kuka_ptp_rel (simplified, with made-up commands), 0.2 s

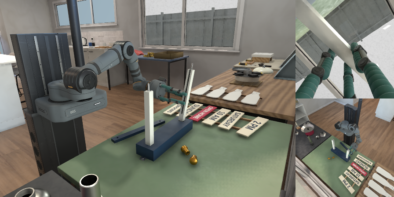R joints 0 -96 63 94 -117 104 118, 468 405 172, 99 4 -10, -5 99 -11, 37. Torso joints 668. Base. Camera 944 -416 489, -62 71 -32, 76 65 -2

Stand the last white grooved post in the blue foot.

PTP_REL {A1 -0.50, A2 1.04, A3 1.34, A4 -1.25, A5 -0.99, A6 0.48, A7 0.22}
GRIP(0.1)
